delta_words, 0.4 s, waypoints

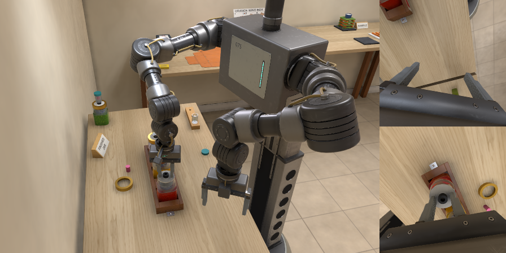R -78 834 897, -1 100 0, -100 -1 0, 34. L 114 740 660, 0 100 0, 96 0 -29, 110. Base. Camera 1832, 1 57 82, 100 -1 0

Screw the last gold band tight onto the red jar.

R left 20 up 30 away 10 ccw 5 open 40 L away 1 tipaway 0 B500500500
